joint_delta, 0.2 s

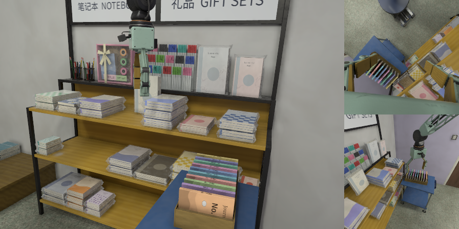R joints -16 28 103 0 50 18, 730 197 427, 0 0 -100, 4 100 0, 167. Torso joints 153. Base. Camera 542 -752 590, 31 91 -26, 95 -31 4

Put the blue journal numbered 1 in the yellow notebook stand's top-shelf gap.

R524532474500494526460 B500500500
